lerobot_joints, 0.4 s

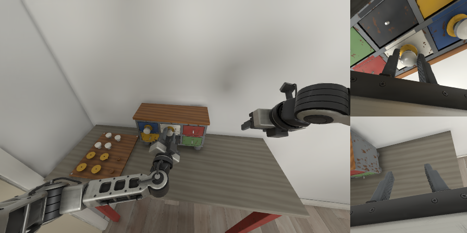R joints 121 56 -122 125 66 -62 -107, 472 -216 236, 56 2 -83, 5 -100 0, 62. L joints 27 31 -73 112 -55 -75 45, 481 97 146, 100 5 0, -3 71 70, 36. Torso joints 481. Base. Camera 125 14 527, 78 12 -62, 16 -99 0
{"right_j1.pos": 120.5, "right_j2.pos": 56.5, "right_j3.pos": -122.5, "right_j4.pos": 125.3, "right_j5.pos": 66.0, "right_j6.pos": -61.7, "right_j7.pos": -107.0, "right_grip.pos": 57, "left_j1.pos": 27.1, "left_j2.pos": 30.9, "left_j3.pos": -72.9, "left_j4.pos": 112.4, "left_j5.pos": -54.9, "left_j6.pos": -75.3, "left_j7.pos": 44.8, "left_grip.pos": 32, "t1.pos": 481.1, "forward.pos": 0.0, "left.pos": 0.0, "turn_left.pos": 0.0}

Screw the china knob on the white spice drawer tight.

{"right_j1.pos": 120.6, "right_j2.pos": 56.5, "right_j3.pos": -122.4, "right_j4.pos": 125.4, "right_j5.pos": 66.1, "right_j6.pos": -61.7, "right_j7.pos": -107.0, "right_grip.pos": 57, "left_j1.pos": 18.8, "left_j2.pos": 28.0, "left_j3.pos": -63.5, "left_j4.pos": 112.4, "left_j5.pos": -58.9, "left_j6.pos": -68.6, "left_j7.pos": 93.4, "left_grip.pos": 32, "t1.pos": 480.8, "forward.pos": 0.0, "left.pos": 0.0, "turn_left.pos": 0.0}
